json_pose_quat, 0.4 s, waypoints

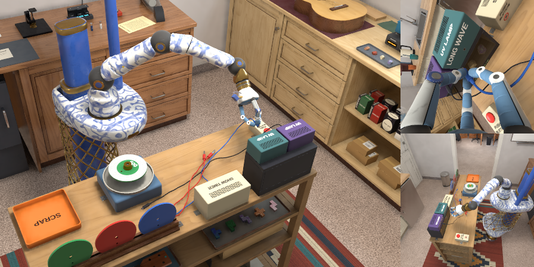R 658 351 210, 75 -21 -63, -61 16 -78, 6, tips 0 -10 144, 10 6 145, -10 6 145. Base. Camera 1575 -841 1385, -55 53 -64, 66 75 5
{"arm": {"position": [0.658, 0.351, 0.210], "rotation": [0.260, -0.546, 0.718, -0.345], "gripper": 0.006, "thumb": [0.000, -0.010, 0.144], "index": [0.010, 0.006, 0.145], "middle": [-0.010, 0.006, 0.145]}, "base": [0.000, 0.000, 0.000]}

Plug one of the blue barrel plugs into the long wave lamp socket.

{"arm": {"position": [0.673, 0.357, 0.191], "rotation": [0.270, -0.558, 0.707, -0.340], "gripper": 0.019, "thumb": [-0.001, -0.002, 0.139], "index": [-0.024, -0.005, 0.119], "middle": [0.024, -0.006, 0.118]}, "base": [0.000, -0.001, 0.000]}
